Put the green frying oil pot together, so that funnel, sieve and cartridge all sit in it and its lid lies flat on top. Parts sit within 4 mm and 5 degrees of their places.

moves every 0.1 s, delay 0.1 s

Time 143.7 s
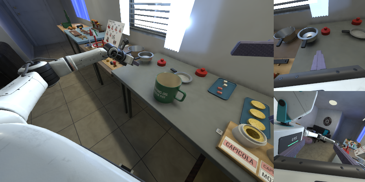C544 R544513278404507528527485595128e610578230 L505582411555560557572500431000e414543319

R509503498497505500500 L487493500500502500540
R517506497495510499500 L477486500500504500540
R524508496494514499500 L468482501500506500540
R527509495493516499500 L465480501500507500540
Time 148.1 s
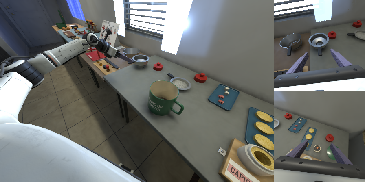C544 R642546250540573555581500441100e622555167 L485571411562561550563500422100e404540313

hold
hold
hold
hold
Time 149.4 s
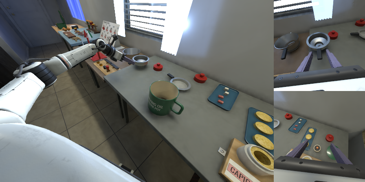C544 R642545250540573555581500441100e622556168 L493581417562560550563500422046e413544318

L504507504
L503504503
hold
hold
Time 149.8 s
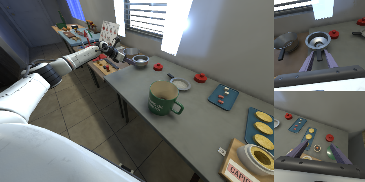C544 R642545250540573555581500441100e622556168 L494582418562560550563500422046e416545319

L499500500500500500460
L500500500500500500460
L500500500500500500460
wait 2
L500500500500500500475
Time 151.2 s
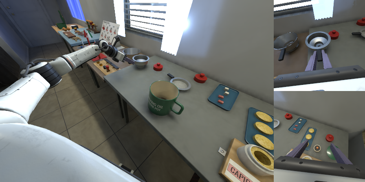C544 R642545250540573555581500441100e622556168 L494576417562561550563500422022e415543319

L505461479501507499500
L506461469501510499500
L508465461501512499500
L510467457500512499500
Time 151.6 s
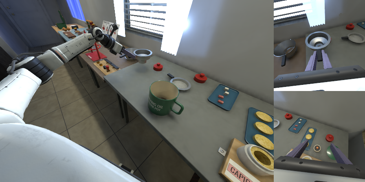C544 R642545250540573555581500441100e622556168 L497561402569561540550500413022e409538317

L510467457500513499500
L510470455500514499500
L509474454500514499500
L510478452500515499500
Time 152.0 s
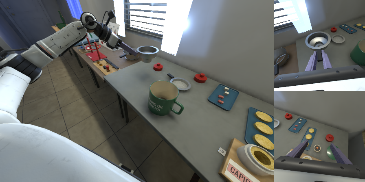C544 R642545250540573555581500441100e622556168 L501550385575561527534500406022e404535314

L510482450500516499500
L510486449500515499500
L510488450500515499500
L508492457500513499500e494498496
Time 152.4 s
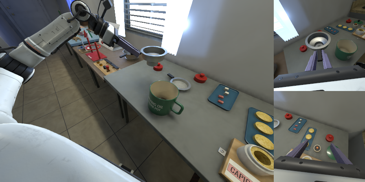C544 R642545250540573555581500441100e622556168 L506543361579561507509500400022e401534312

L506494467500510499500e497497498
L504495480500506499500e498497499
L502497490499503499500
L501499496
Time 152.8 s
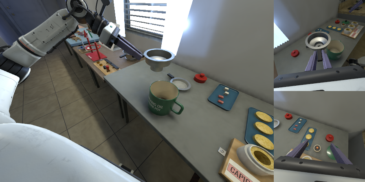C544 R642545250540573555581500441100e622555168 L507541353580560501501500400022e399533311

hold
hold
hold
L501500494
L503502487
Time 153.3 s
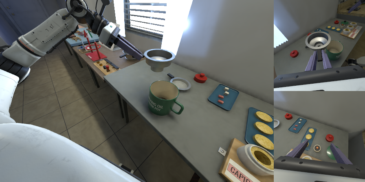C544 R642545250540573555581500441100e622555168 L507541352580560500501500400022e399533311

L505503476
L506504466
L507505460
L508507460
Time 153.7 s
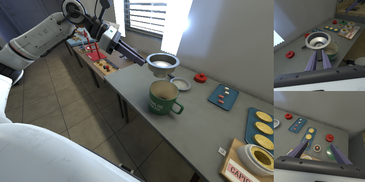C544 R642545250540573555581500441100e622555168 L510543338580560501501500400022e394533307

L507511464
L506515471
L503522482
L501528492
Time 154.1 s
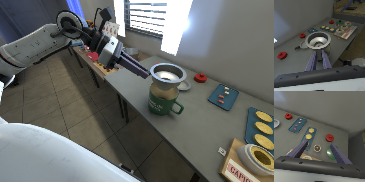C544 R642545250540573555581500441100e622555168 L512551326580560501501500400022e391534304

L500528498
L500524499
L500520500
L500518500
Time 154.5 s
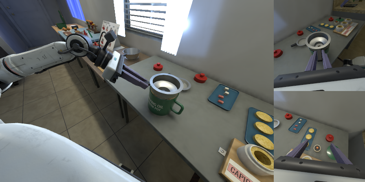C544 R642545250540573555581500441100e622555168 L513563325580560500501500400022e389537302

L500517500
L500515500
L500510500
L500506500500500500518
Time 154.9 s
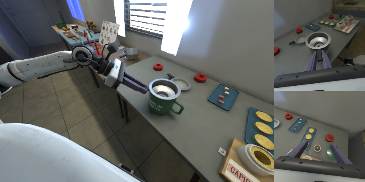C544 R642545250540573555581500441100e622555168 L513569325580560500501500400022e388539301

hold
hold
hold
hold
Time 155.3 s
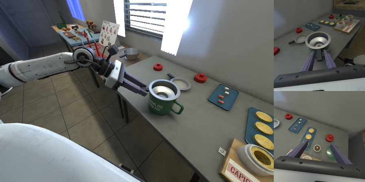C544 R642545250540573555581500441100e622555168 L513569325580560500501499400040e388539301

hold
R500506500 L497494500
R499513501500501500500 L493486500
R499525502500502500500e489514490 L488476501500499500500
R500535502500503500500e483520485 L483470504500497500500
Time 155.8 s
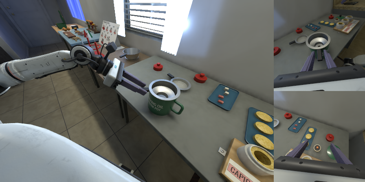C544 R642552251541573554580500440100e620559166 L509563325580560501501499400040e386537299

R499541501500504500500e480525487 L478473510500492500500
R499542502500503500500e478526488 L474479517500487500500
R499536502500503500500 L472484522500484500500
R499528501 L471487524500482500500
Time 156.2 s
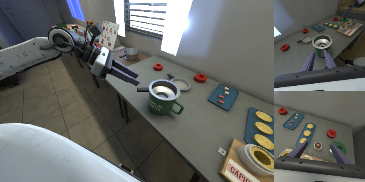C544 R642569252544573552577500436100e611570161 L498553332578560515519500402040e380532291

R499517501500501500500 L470489525500481500500
R500508500 L470489524500481501500
R500503500 L472489522500483501500
L476490520500485500500
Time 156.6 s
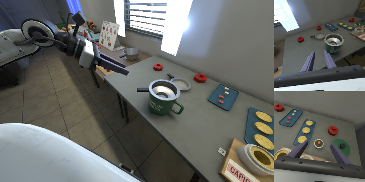C544 R642574252544573552576500435100e608573159 L487549341572561534543500410040e375530282

L481493516500488500500
L486495511501492500500
L491497506501495500500
L496499503
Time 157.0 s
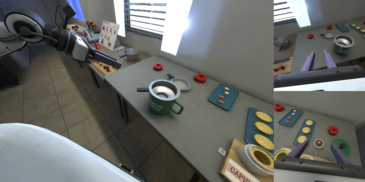C544 R642574252544573552576500435100e608573159 L479546347566560545557500418040e374529279

L499500501500499500500
hold
hold
R505511505
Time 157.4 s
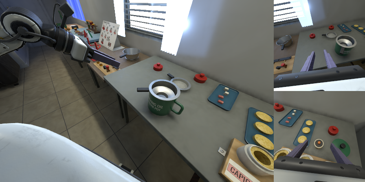C544 R642574252544573552576500435100e608573159 L478546348565560546558500419040e374529279

R510521511500500500460
R511523512500500500460 L501500500
R510520511500500500460
R507516509
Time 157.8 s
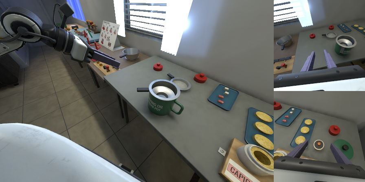C544 R646584257544574551576500435094e607574159 L479546348565560546558500419040e374529279

R505512506501500500460
R504508504501500500466
R502505502
hold
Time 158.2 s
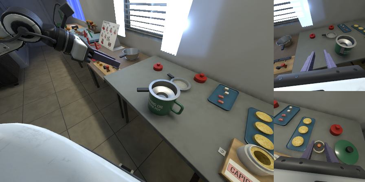C544 R648587259544573552576500435039e606574159 L479546348565560546558500419040e374529279

hold
R500501500500500500461
hold
hold
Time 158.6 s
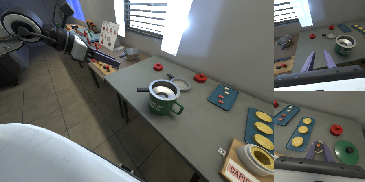C544 R648587259544573552576500435015e606575159 L479546348565560546558500419040e374529279

hold
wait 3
Re496512509
Re492522516
Re491524519
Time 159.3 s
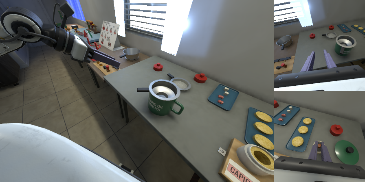C544 R648587259545573552576500435015e604579162 L479546348565560546558500419040e374529279

Re491522520
R500495500e497513517
R500485500e507500512
R497473505
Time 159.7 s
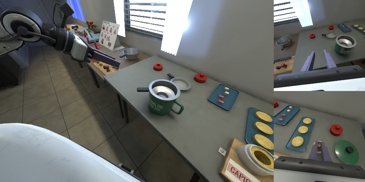C544 R648586259544573552576500435015e604585169 L479546348565560546558500419040e374529279

R491465512500498500500
R483466522500495500500
R475471531500493500500
R471474537500492500500
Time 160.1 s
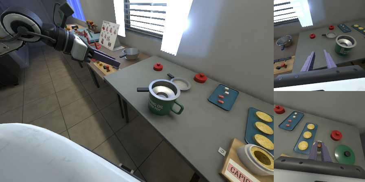C544 R641570268541573554580500440015e618572177 L479546348565560546558500419040e374529279

R470474538501491500500
R470477533501492500500e524454517
R470480525501493501500e517461515
R469482519501493501500
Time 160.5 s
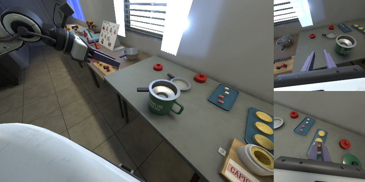C544 R630561280537573557585499447015e629553185 L479546348565560546558500419040e374529279

R462482514501493501500e507491532
R454482509501493501500e506488534
R451484507500493500500e505483536
R450487508500493500500e504481537
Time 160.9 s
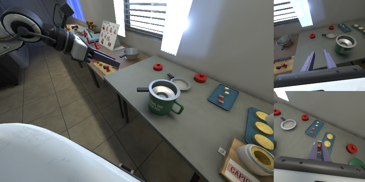C544 R609553286530573561590499457015e632547200 L479546348565560546558500419040e374529279

R451491514500493501500e501481541
R452494520500492501500e497479543
R452496524500491500500e495477541
R452498526501491500500e492475538
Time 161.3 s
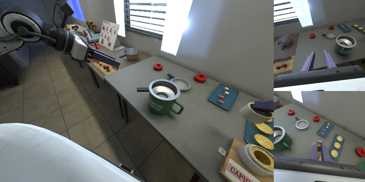C544 R590550292523573564594499466015e630537219 L479546348565560546558500419040e374529279

R452499527501491501500e489474536 Le500500499
R452498527500490501500e484476537
R453498527500490501500e480486539
R453498527501491501500
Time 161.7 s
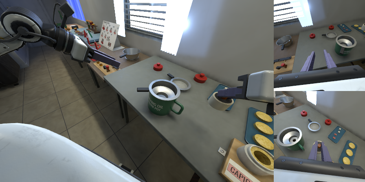C544 R567549306513574566598500481015e623527237 L479545348565560546558500419040e374529279

R453498527501491500500
R453498526500491500500
R457499524500492500500
R463499521501493501500
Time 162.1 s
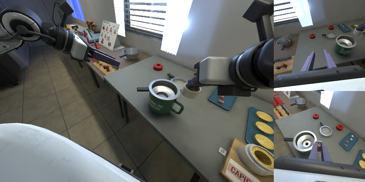C544 R548548316506574567600499492015e611525254 L479545348565560546558500419040e374529279

R472499516501494501500
R480499511501495500500
R488499506
R495499503
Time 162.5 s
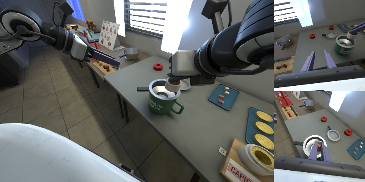C544 R537548323500573568600499500015e605525259 L479545348565560546558500419040e374529279

hold
R500500500
hold
hold
R495504509
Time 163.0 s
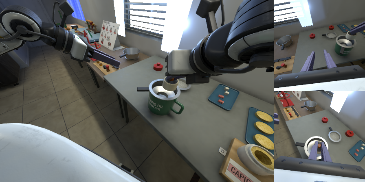C544 R536548323500573569600500500015e605525259 L479545348565560546558500419040e374529279

R491509516
R492520513
R497529505
R500532500
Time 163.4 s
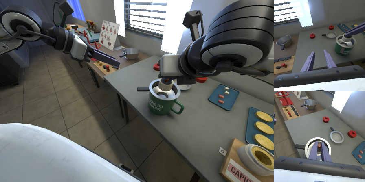C544 R533556328500573568600499500015e602529261 L479545348565560546558500419040e374529279

R500531500
R500525500
R500518499
R500513499
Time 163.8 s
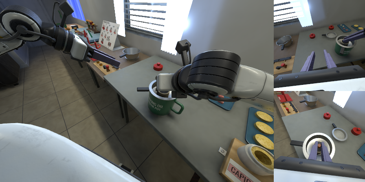C544 R533568328500573569600500500015e603536261 L479545348565560546558500419040e374529279

R500512500
R500511500
R500510500
hold
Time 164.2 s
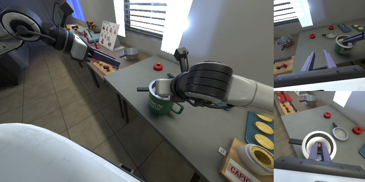C544 R533570328500572569600500500015e604537260 L479545348565560546558500419040e374529280

hold
hold
R500511500 L500500501
R500516500497500500500
R500517500
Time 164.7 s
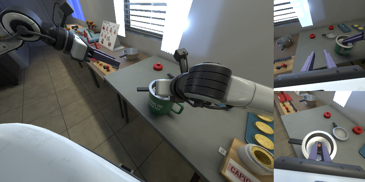C544 R533572328500572569600500500015e604538260 L479545348565560546558500419040e374529280

R500515500497500500500
hold
hold
R500506500498500500500
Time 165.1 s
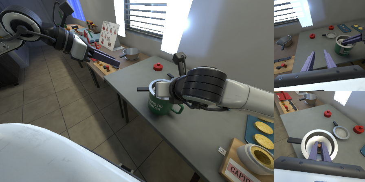C544 R533573328500572569600500500015e604539260 L479545348565560546558500419040e374529280

R500500500499500500512
R500499500
hold
hold
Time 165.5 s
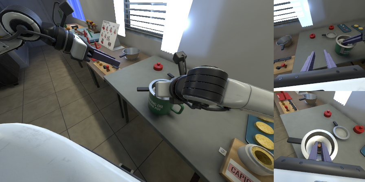C544 R533572328500573569600500500027e604539260 L479545348565560546558500419040e374529279

hold
hold
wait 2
R500494497
R500487495
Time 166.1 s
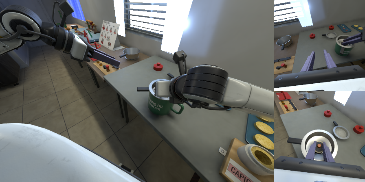C544 R533572328500573568600500500027e604538260 L479545348565560546558500419040e374529279

R500476491e502484500
R501468490e502478500
R506468498501497500500
R511475510501495501540
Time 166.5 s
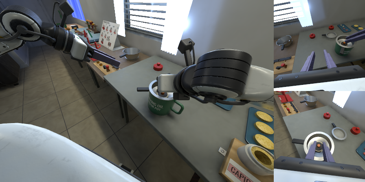C544 R534561324499573569600500501027e605531259 L479546348565560546558500419040e374529279

R518486526502492501540
R522494538503489501540
R525500543503488501540
R525502544504488501540
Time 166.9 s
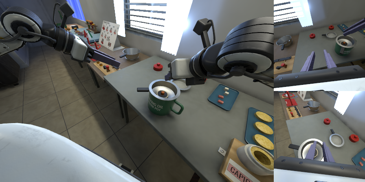C544 R542556337489571570599501515037e611534253 L479546348565560546558500419040e374529279

R525507543504488501540
R524513541504488501534
R522518539504489501500
R521523537504490501500
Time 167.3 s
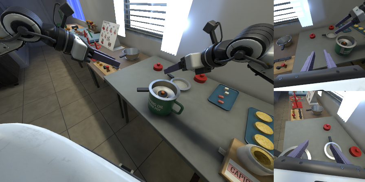C544 R554561358474566570594501534101e612540252 L479546348565560546558500419040e374529279

R520529536503490501500
R519532534503491501500
R517532531503492501500
R515529527503492500500
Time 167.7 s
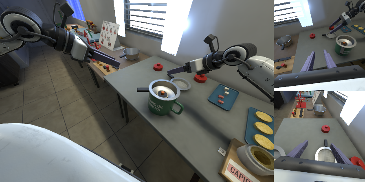C544 R563573373463563568588501548101e607547256 L479546348565560546558500419040e374529279

R512523521502494500500
R508516515501496500500
R504510509501498500500
R502505504
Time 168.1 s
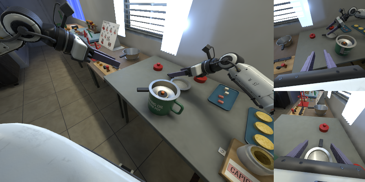C544 R567581380457561566584500554101e601549260 L479546348565560546558500419040e374529279

hold
R500500500500500500500
hold
hold
R499502503500501500460
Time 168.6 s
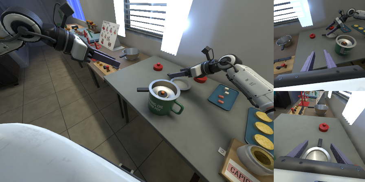C544 R567582380457561566584500554101e600549260 L479546348565560546558500419040e374529279

R497505506500502500460
R496510510500503500460
R494514514500503500500
R494516516500504500500
